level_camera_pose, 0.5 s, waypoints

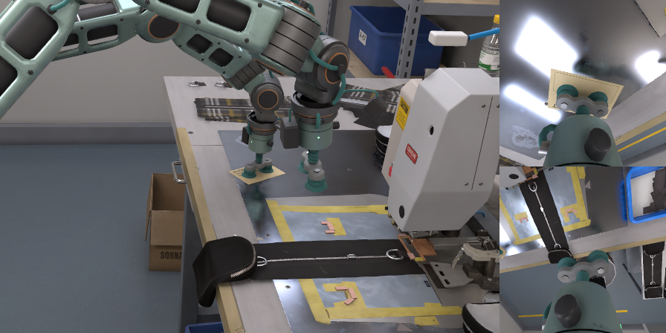R 135 537 1082, 8 99 11, 17 10 -98, 40. L 80 799 1607, -1 100 1, -78 0 -63, 40. Camera 797, 3 44 90, 100 -8 0
R534634521508599511517510402040 L520700652499600501422500437040

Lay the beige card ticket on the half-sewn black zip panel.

L520700652499600501422500437000
